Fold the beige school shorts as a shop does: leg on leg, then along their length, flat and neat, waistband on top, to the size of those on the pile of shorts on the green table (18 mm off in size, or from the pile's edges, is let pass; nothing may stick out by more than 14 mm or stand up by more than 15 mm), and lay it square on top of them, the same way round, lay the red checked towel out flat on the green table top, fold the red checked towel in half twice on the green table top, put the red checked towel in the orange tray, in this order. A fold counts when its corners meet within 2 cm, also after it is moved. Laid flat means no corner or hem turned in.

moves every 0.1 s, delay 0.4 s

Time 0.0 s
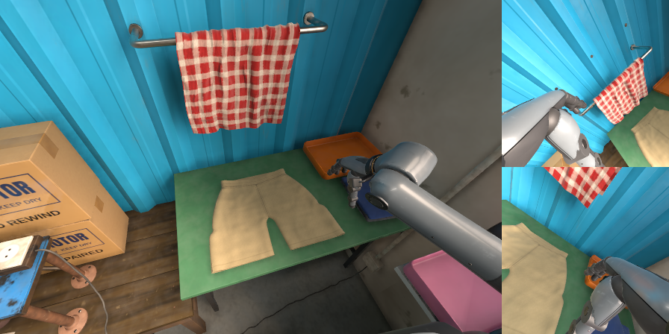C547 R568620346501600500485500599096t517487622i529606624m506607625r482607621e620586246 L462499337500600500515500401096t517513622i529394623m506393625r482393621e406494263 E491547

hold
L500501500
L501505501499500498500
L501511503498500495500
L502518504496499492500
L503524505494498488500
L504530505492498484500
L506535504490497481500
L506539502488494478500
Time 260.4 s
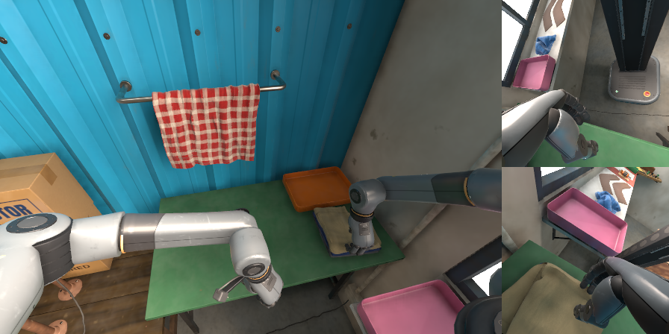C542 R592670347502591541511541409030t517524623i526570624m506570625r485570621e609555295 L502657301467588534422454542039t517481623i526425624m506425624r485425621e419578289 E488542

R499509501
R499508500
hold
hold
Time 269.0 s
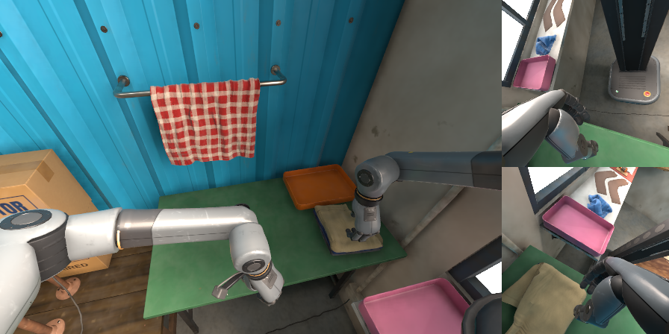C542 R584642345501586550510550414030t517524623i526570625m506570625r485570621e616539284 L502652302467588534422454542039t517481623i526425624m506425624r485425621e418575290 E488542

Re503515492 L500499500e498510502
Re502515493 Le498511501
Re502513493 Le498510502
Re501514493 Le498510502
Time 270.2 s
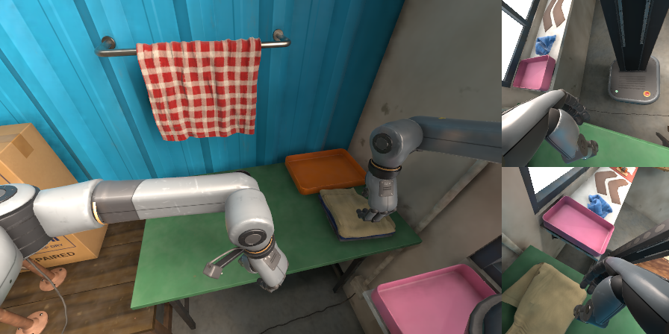C542 R584616345501586550510550414030t517524623i526570625m506570625r485570621e618532274 L502627302467588534422454542039t517481623i526425624m506425624r485425621e415563292 E488542

Re500508498 Le500505501
hold
Re500505499 L500501500e500503500
Le500503500
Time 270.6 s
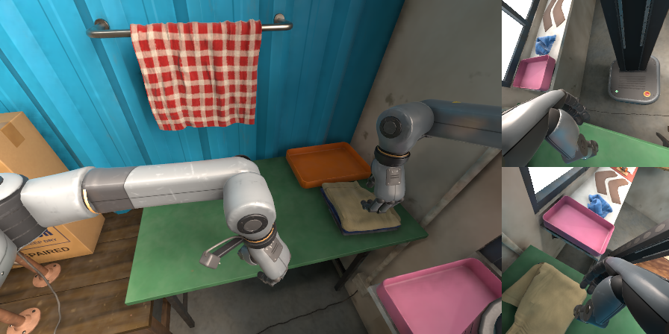C542 R584607345501586551510550414030t517524623i526570625m506570625r485570621e619530272 L502618301467588534422454542039t517481623i526425624m506425624r485425621e415559293 E488542

hold
hold
hold
hold
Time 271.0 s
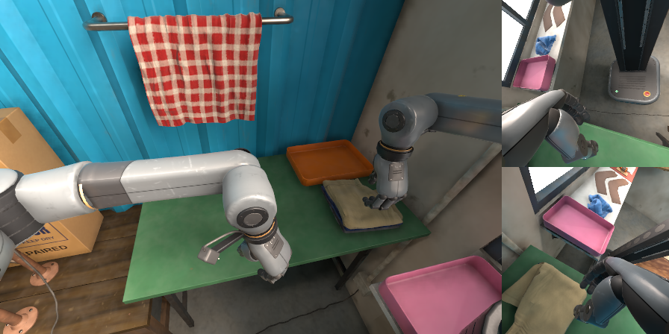C542 R584604345501586551510550414030t517524623i526570625m506570625r485570621e619530271 L502615302467588534422454542039t517481623i526425624m506425624r485425621e415558293 E488542

L499498503502503497500t500503500i500497500m500498500r500498500
L498495506504506494500
R499500500 L498494507504507493500m500498500
L498494507505508493500
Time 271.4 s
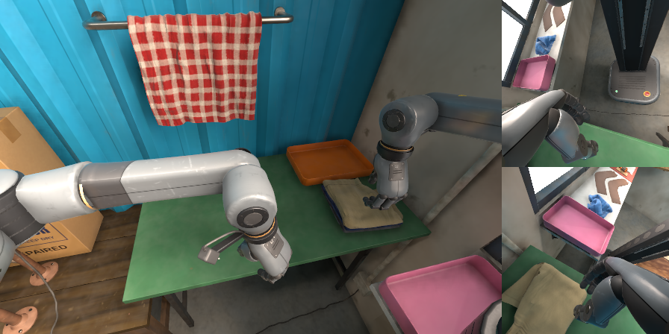C542 R584604345501586550510550414030t517524623i526570625m506570625r485570621e619530271 L502615301467588534422454542039t517481623i526425624m506425624r485425621e415558293 E488542

L498494509506508493500
L498494509506508493500
L497493509506507493500
L497493509506507493500
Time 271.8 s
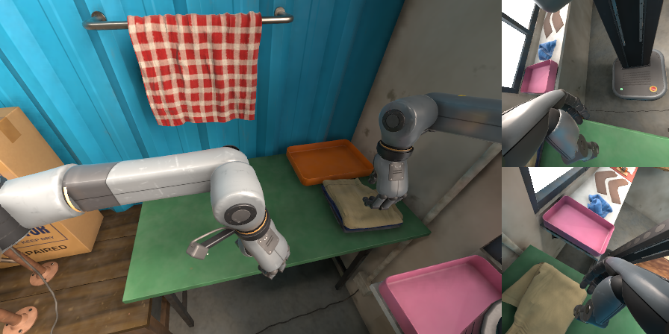C542 R584604345501586550510550414030t517524623i526570625m506570625r485570621e619530271 L502613304478588541422459547044t517484623i526423624m506423624r485423621e411558291 E488542

L497493509507508493500
L496493510508507493500
L496493510509507494500
L496492510509507494500
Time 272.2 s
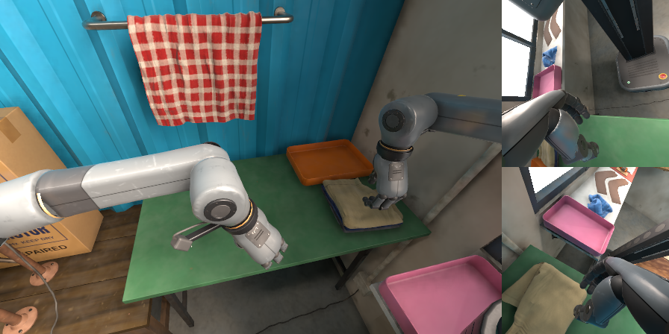C542 R584604345501586550510550414030t517524623i526570625m506570625r485570621e618530271 L502610309493586551423463552045t517484623i526423624m506423625r485423621e404559287 E488542

L496492511510507493500
L495493511510507494500
L495493512511506494500
L495493512511505494500
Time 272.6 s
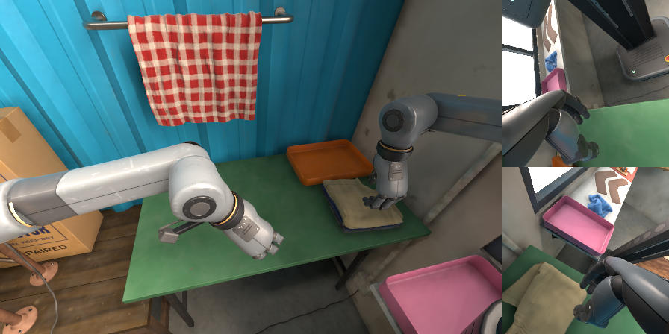C542 R584604345501586550510550414030t517524623i526570625m506570625r485570621e619530271 L501606313507579561426463556045t517484623i526423624m506423625r485423621e398561282 E488542

L494492512511505495500
L493492512512505495500
L493492512513505495500
L492492513513505496500
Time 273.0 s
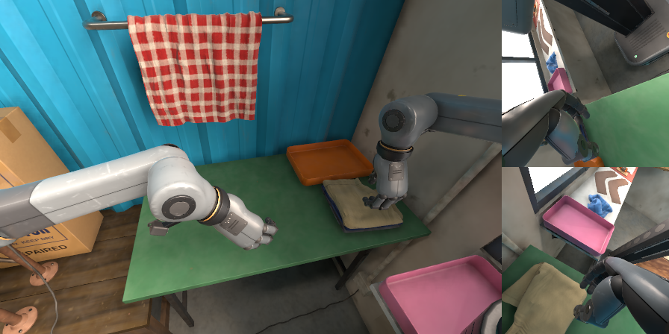C542 R584604345501586550510550414030t517524623i526570625m506570625r485570621e619530271 L499603319521567571428462557045t517484623i526423624m506423625r485423621e392562276 E488542

L492493513514504497500
L491493513514503497500
L491492513514503497500
L490492513515502498500
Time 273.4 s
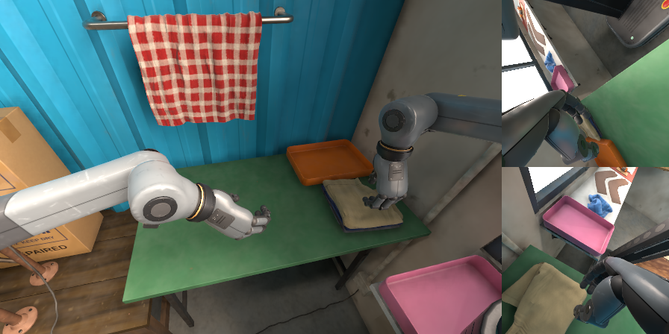C542 R584604345501586550510550414030t517524623i526570625m506570625r485570621e619530271 L496598325531551580429456555045t517484623i526423624m506423625r485423621e387564269 E488542

L490493513515501498500
L489494513515501499500
L488494513515501500500
L488494512514501500500
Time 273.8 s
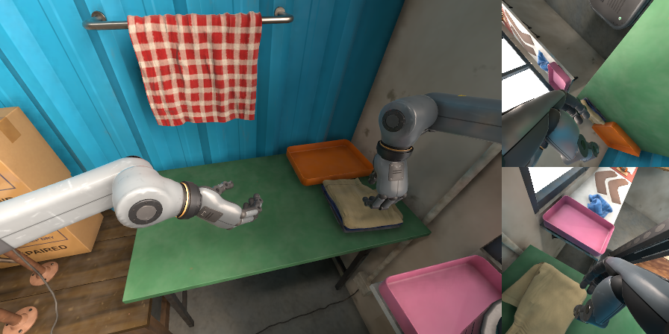C542 R584604345501586550510550414030t517524623i526570625m506570625r485570621e619530271 L493594331538531587430448549045t517484623i526423624m506423625r485423621e384565263 E488542

L493496508509500500500
hold
hold
hold
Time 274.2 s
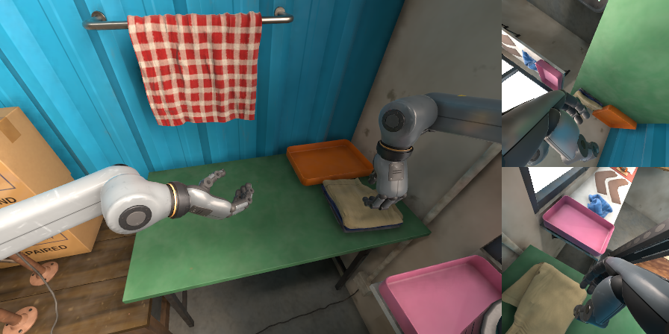C542 R584604345501586550510550414030t517524623i526570625m506570625r485570621e619530271 L488591337539511591430439537045t517484623i526423624m506423625r485423621e381566257 E488542

hold
R495502507503496500500t500497500i500502500m500503500r500503500 L497499503505501501500
R489505514505491499500t500492500i501507500m500507500r499507500 L495497506510501502500
R486507516506490499500t500493500 L494496508512501502500
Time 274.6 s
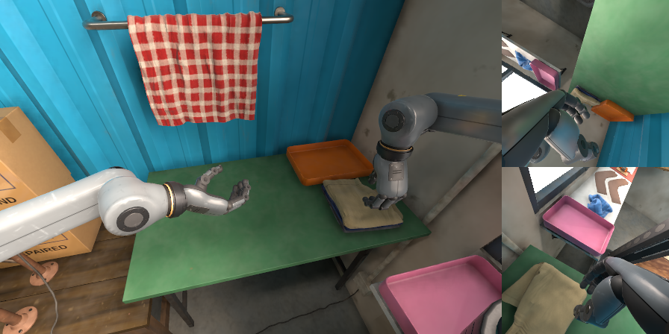C542 R584604345501586550510550414030t517524623i526570625m506570625r485570621e619530271 L487590338539506592430437534045t517484623i526423624m506423625r485423621e380567256 E488542

R485507517506490500500 L493496509512501502500
R483507517506489500500 L493496509513501503500
R482507517507488500500r500501500 L492495509514501503500
R481507517507488501500 L491495509514500504500
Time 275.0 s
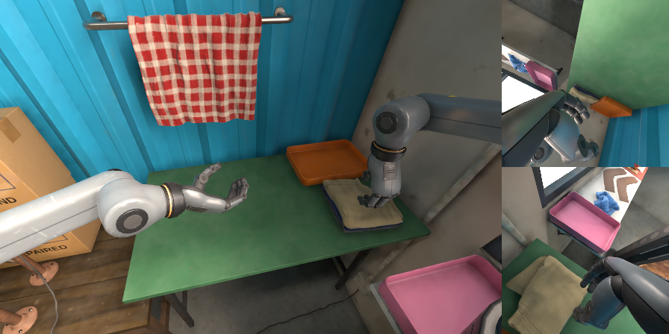C542 R581606350498584555518554418039t517519623i526575625m506575625r485575621e618530273 L485589340540497591432433528045t517484623i526423624m506423625r485423621e380567255 E488542

R479507516507488501500 L491495509514499504500
R478507516507488501500 L490495509515499504500
R476508516507487502500 L489496509515499504500
R474508516507487502500 L488496509515498505500
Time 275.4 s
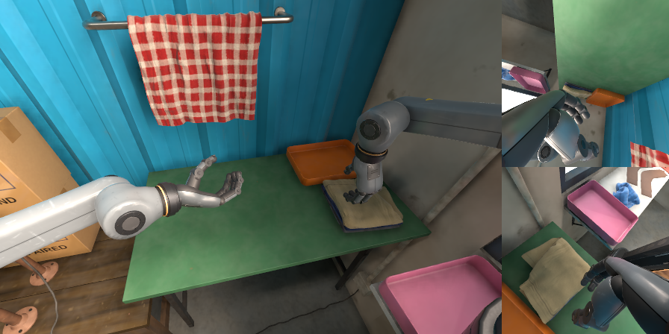C542 R573609357488578561531562428044t517516623i526577625m506577625r485578621e616531279 L482586344542481589435425515045t517484623i526423624m506423625r485423621e379568253 E488542

R473507514508487502500 L488495510515497505500
R472506513508487503500 L487496510515497506500
R470506512508487503500 L486496510515496506500
R470506512508487504500 L485497509514495507500
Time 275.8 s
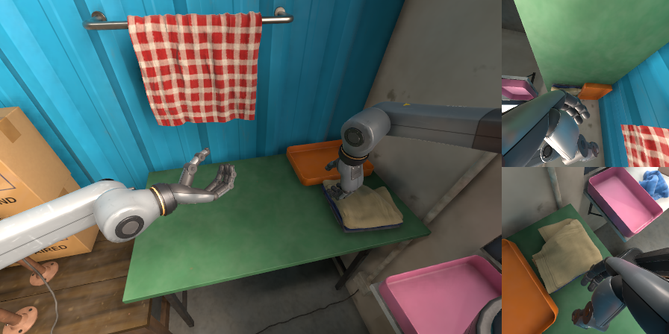C542 R563612365474571566542569442044t517516623i526577625m506577625r485578621e614533284 L478584348543465583440420496045t517484623i526423624m506423625r485423621e379568251 E488542

R469505511508487504500 L484497509514494507500
R468503509509487504500 L484497509514494507500
R468503508509487505500 L483498509514494508500
R468503507509488505500 L482499509513493508500
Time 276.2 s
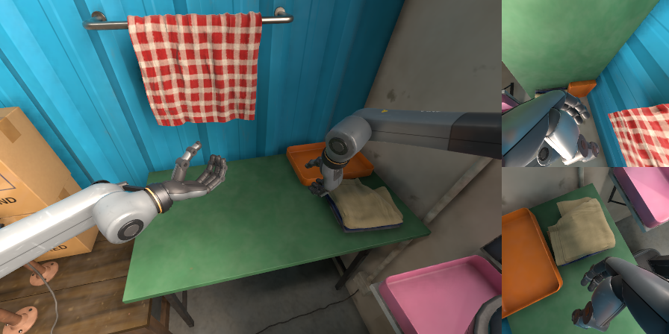C542 R549615371458562567549577460045t517516623i526577625m506577625r485578621e611536290 L472581352543450575449418475045t517484623i526423624m506423625r485423621e379574249 E488542

R468501507509488505500 L482500509512492508500
R468500506510488506500 L481500508512491509500
R469499505510489506500 L481500507512491510500
R470498504510490506500 L481502507511491510500
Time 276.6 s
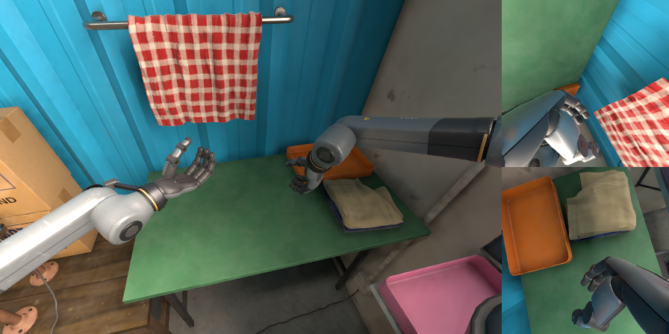C542 R534616375441550564550584480045t517516623i526577625m506577625r485578621e608539295 L465580356543440567462420453045t517484623i526423624m506423625r485423621e381582245 E488542

R471497503510490506500 L481502507510490510500
R472495502510491507500e492504508 L480503506509490510500
R473493502510492507500 L480504505508490510500
R476493502511492507500 L480504505508490510500
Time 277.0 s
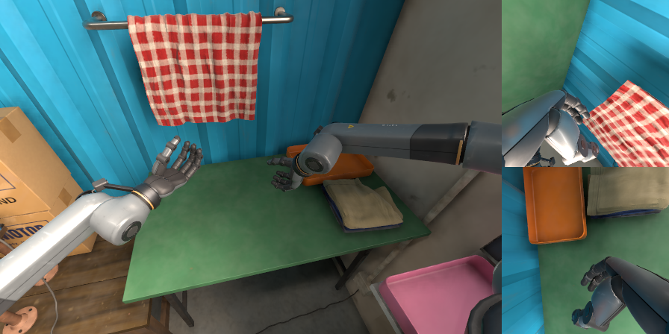C542 R520615378427535559544590502045t517516623i526577625m506577625r485578621e605542299 L457580359544435561481426435045t517484623i526423624m506423625r485423621e385592240 E488542

R478493502511493507500 L480505505507489511500
R480491502511494507500 L481505505506489511500
R482490501511495506500 L481506504505489511500
R485490501511496506500 L481507503504489511500
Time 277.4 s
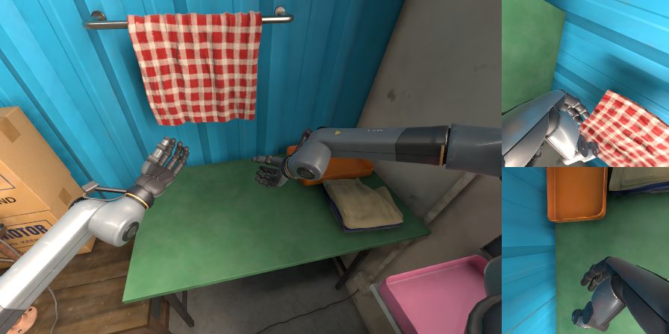C542 R507612379417518552534592521045t517516623i526577625m506577625r485578621e602545302 L448581362546434559502434425045t517484623i526423624m506423625r485423621e390600236 E488542

R487489502511496507500 L481507502504490511500
R490489503511497507500 L482506502503491511500
R493489503511499506500 L483507502502490510500
R495489502512500506500e505534490 L484507502502490510500
